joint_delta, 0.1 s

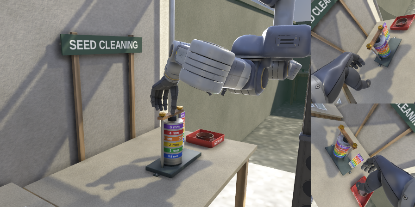R joints 89 86 -65 135 91 -76 23, 341 -224 333, 0 0 -100, 91 41 0, 45, tips 15 17 124, 21 76 126, 4 77 125, -12 77 121, -28 79 109. L joints 86 101 -73 132 97 -59 20, 358 199 333, 1 0 -100, -86 51 -1, 52, tips 15 -13 124, 21 -79 126, 4 -80 125, -13 -80 122, -28 -83 109. Torso joints 610. Base. Camera -139 1008 561, 55 -81 -21, -83 -56 0

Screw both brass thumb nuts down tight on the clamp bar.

R498500498498498501500501t500500500i499500500m500500500r500499500l500500500 L545506518523501485533501t500501500i500501500m500500500r500500500l500500500 B500500500
